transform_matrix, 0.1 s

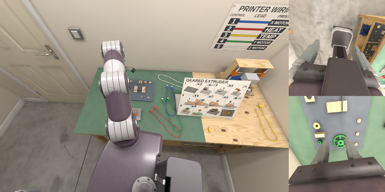R 223 -634 958, -1 1 -100, -21 98 1, 46. L 388 145 1072, 0 0 -100, 0 -100 0, 94. Base. Head -79 58. Camera -46 -70 1701, 10 -52 -85, -98 -18 0
right matrix: -0.979 -0.205 -0.011 0.223 -0.205 0.979 0.008 -0.634 0.009 0.010 -1.000 0.958; gripper: 0.046
left matrix: 1.000 0.000 0.000 0.388 0.000 -1.000 -0.001 0.145 0.000 0.001 -1.000 1.072; gripper: 0.094
base: 0.000 0.000 0.000
head: -1.386 1.015

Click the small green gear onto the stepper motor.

right matrix: -0.976 -0.218 -0.009 0.247 -0.218 0.976 -0.010 -0.680 0.011 -0.008 -1.000 0.940
left matrix: 1.000 0.000 -0.002 0.388 0.000 -1.000 0.000 0.145 -0.002 0.000 -1.000 1.072
